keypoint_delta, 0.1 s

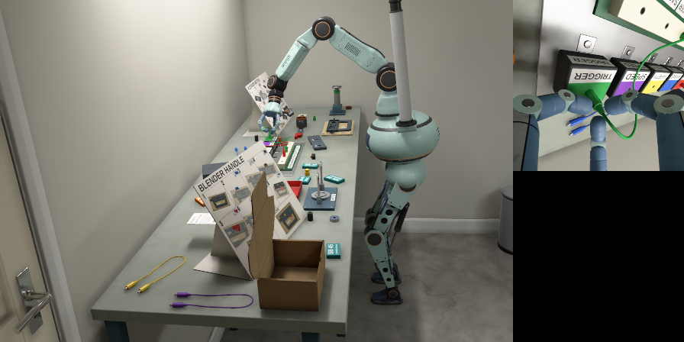R 4 697 2419, -22 82 -52, -33 -57 -75, 16, tips 0 -16 132, 14 8 132, -14 8 132. Base. Camera 1629, -3 34 94, 100 9 0

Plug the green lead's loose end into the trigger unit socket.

R500500500502503503498498496t500499500i502501500m498502500 B500500500
